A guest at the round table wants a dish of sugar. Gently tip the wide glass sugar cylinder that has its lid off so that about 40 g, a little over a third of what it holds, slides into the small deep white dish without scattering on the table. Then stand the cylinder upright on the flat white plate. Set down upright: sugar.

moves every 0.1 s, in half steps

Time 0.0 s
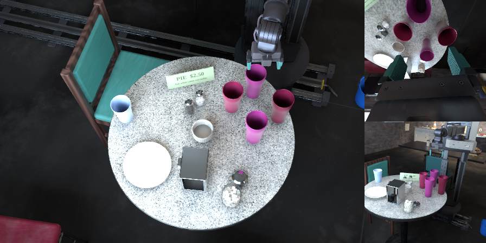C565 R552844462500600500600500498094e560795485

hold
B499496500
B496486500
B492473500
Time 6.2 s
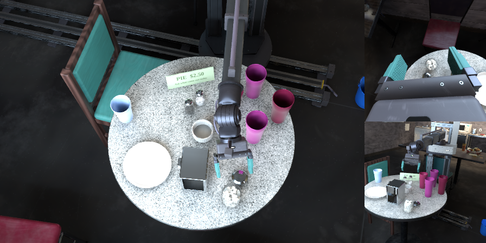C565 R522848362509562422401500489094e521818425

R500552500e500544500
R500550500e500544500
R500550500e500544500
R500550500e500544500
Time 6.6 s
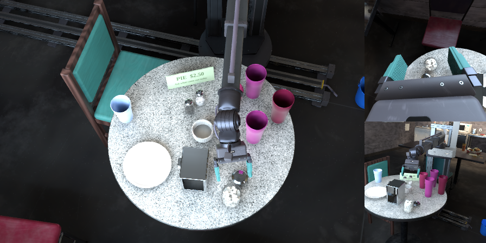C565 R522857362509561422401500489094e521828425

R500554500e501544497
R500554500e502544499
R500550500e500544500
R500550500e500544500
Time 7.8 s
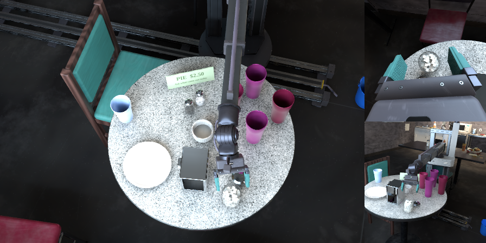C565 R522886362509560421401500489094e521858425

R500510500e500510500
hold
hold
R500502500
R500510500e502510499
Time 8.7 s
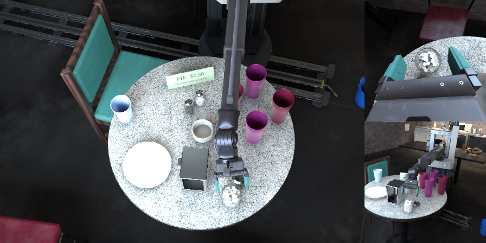C565 R522895362509560421401500489094e521867425

R500554500e501544497
R500552500e502544499
R500546500e501544502
R500536500e501540504
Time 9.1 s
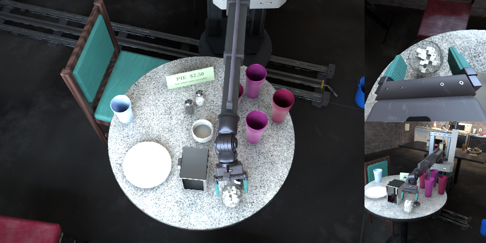C565 R522906362509561421401500489094e521877425

hold
hold
hold
hold
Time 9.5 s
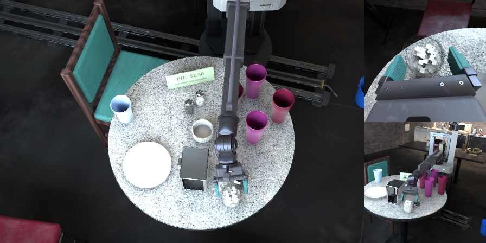C565 R522909362509560421401500489094e521879425

R500500500500500500466
hold
hold
hold
hold
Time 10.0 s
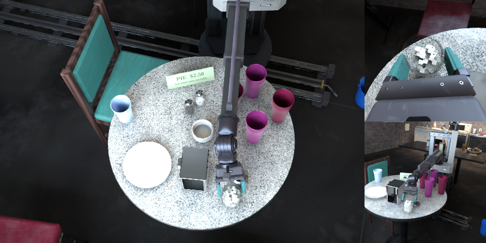C565 R522909362509560420401500489079e521879425

hold
hold
hold
hold
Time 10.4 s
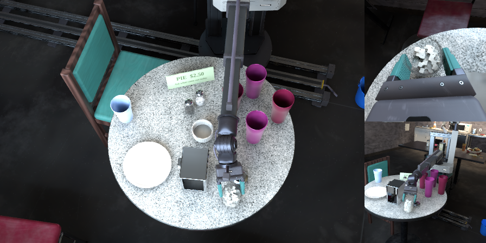C565 R522909362509560420401500489071e521879425

hold
hold
hold
R500496500
R500488500e502486499
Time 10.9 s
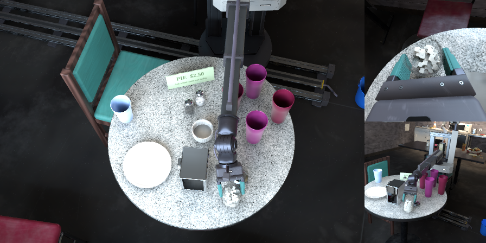C565 R522909362509560421401500489071e521879425

R500472500e502472499
R501456502e501462502
R499442503e500454506
R499438503e501454508
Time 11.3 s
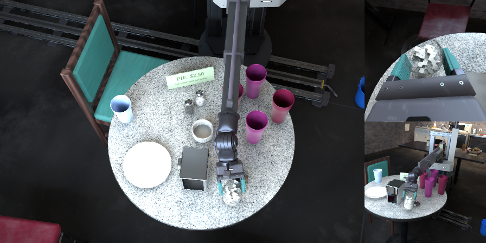C565 R522901362509559420401500489071e521872426

R500442500e500456504
R500444500e501456502
R501448502e501456502
R501448502e501456502
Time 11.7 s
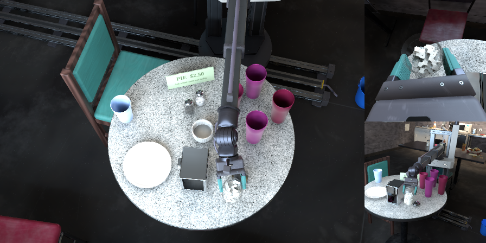C565 R522890362509559419401500489071e521862426

R500446500e501456502
R500446500e501456502
R499446503e501456502
R501454502e500456500
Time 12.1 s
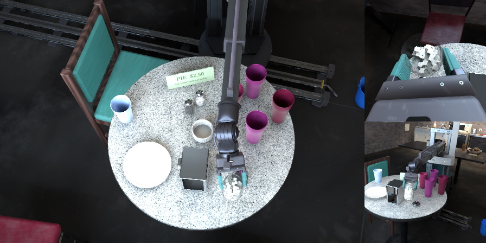C565 R522880362509559419401500489071e521852426

R500464500e501462497
R500482500
hold
hold
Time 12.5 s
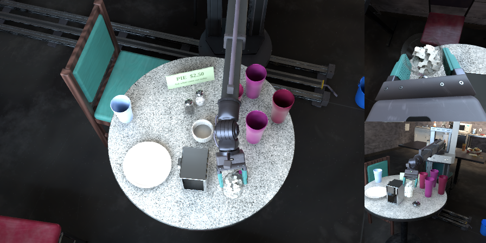C565 R522876362509560421401500489071e521847425

hold
hold
R501500508503500501500
R501506514505498502500
R504514526512492502500
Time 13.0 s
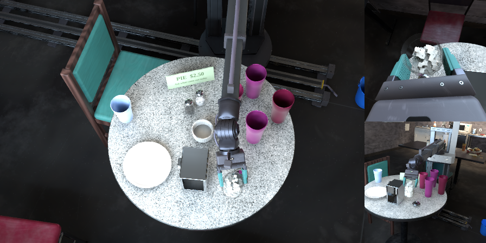C565 R522877363509562422401500489071e521846426

R506522538518488502500
R508528553525486503500
R510534563530482505500
R507536566532480509500
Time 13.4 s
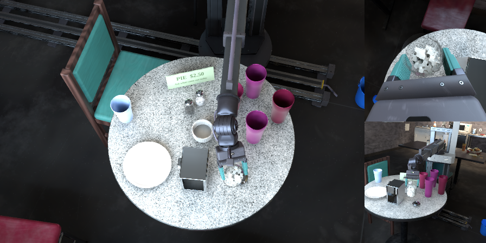C565 R523883374515575435402500478071e520846430

R504534565532480509500
R504532565532480509500
R503528563532480511500
R501526562530480512500
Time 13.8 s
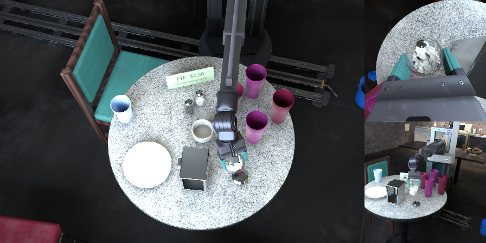C565 R524889386517587454406499465071e520846433

R496522562531478514500
R491518559532478515500
R490516556530480516500
R488512556528480517500
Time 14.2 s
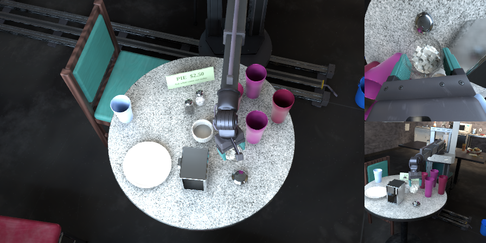C565 R523894400511597480414499449071e521846435

R483508556529480519500
R479504551529480519500
R476502548528480521500
R472498548526480522500
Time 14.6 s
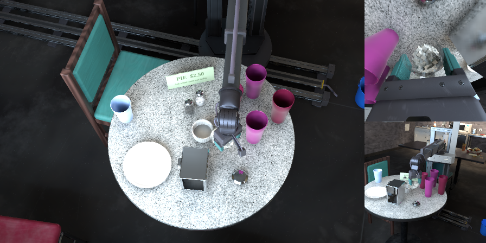C565 R519895410501600498421500438071e522846436

R469494547526480522500
R464492544525480525500
R460488541525480525500
R458482540524480527500
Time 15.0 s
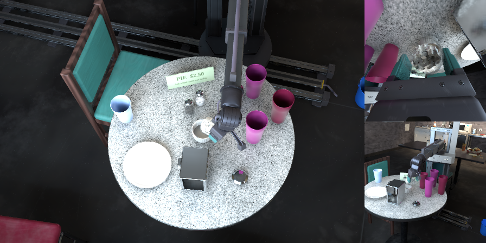C565 R511894421481597517433500425071e523846437

R455478539522480528500
R451476539522480528500
R447474536520480529500
R445470535518480529500
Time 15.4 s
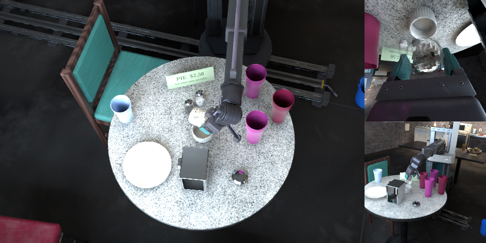C565 R501889429459587526446500416071e524846441

R443466535519480531500
R442464533517480532500
R443462531514480531500
R450464526513484527500
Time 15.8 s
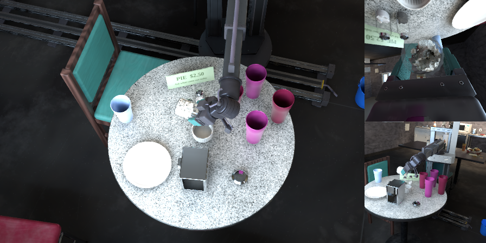C565 R489882436438573528459499409071e522846447

R459470521510486524500
R471478514507490517500
R484484508504496511500
R493490503502498506500
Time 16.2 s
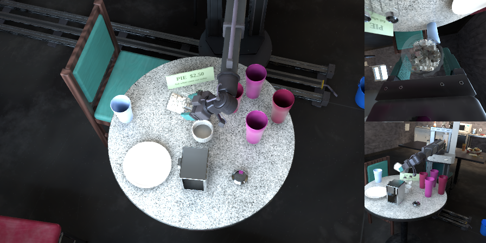C565 R482878439428564526466500406071e521847451

hold
hold
R500496500501500502500
hold
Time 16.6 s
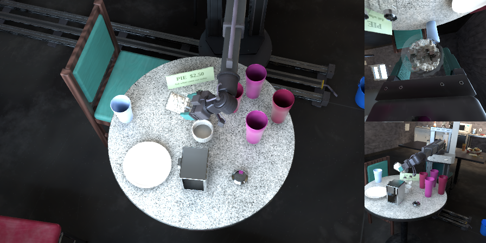C565 R482877439427563526466500406071e521847451

hold
hold
hold
hold
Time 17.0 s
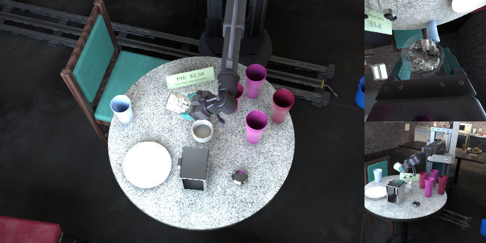C565 R482877439427563526466500406071e521847451

hold
hold
hold
hold
